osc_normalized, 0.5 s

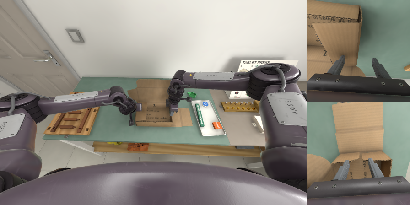R 494 -119 80, 2 0 -100, -100 1 -2, 51. L 504 128 101, 52 -1 -86, 1 100 0, 72. Base. Head 0 54. Camera 124 2 693, 58 0 -81, 0 -100 0

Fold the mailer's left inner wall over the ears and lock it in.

[0.001, -0.002, -0.001, 0.000, 0.000, 0.000, 0.03, 0.008, -0.039, -0.283, 0.014, -0.002, -0.002, -0.71, 0.000, 0.000, 0.000, 0.000, 0.000]
